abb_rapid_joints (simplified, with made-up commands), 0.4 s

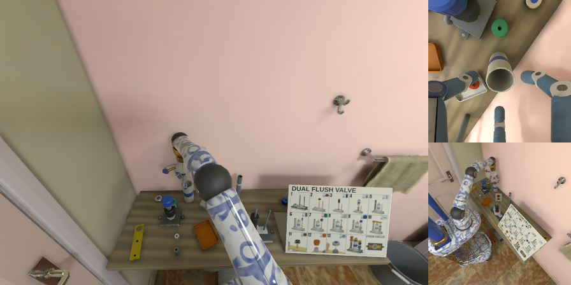R joints -32 53 -9 55 6 71 25, 612 283 155, 5 -1 -100, 100 0 5, 72, tips 0 -44 147, 38 22 147, -38 22 147. Torso joints 531. Base. Camera 29 150 775, 83 -1 -55, -2 -100 0
MoveAbsJ [-31.9,52.8,-8.8,54.6,5.6,70.5,24.8], v10, fine, tool0;
g_MoveTo 71.7;
Set_thumb [0.0,-44.1,147.0];
Set_index [38.0,22.1,146.6];
Set_middle [-37.7,21.7,146.5];
Set_torso [531.1];
Set_base [0.0,0.0,0.0];

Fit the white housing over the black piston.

MoveAbsJ [-31.8,54.0,-8.7,55.2,5.6,68.6,24.8], v40, fine, tool0;
g_MoveTo 72.1;
Set_thumb [0.0,-44.3,147.0];
Set_index [37.5,21.8,146.7];
Set_middle [-37.9,21.9,146.6];
